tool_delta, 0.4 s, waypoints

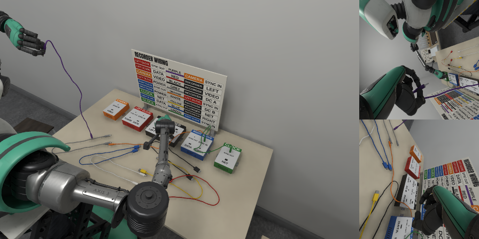R -59 734 649, 37 88 28, -60 0 80, 10, tips 17 29 107, 18 65 108, 7 44 74, -10 40 66, -22 40 59. L -500 355 735, 78 56 29, -34 -1 94, 0, tips 19 -36 106, 21 -54 108, 7 -45 63, -10 -43 56, -22 -42 51. Base. Camera 917, -1 70 71, 100 1 0

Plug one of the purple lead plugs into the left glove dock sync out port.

R500500500500500500501t500499500i500500500m500500500r500500500l500500499 L566503555501501501500t500491496i500511492m500500500r500500500l501501500
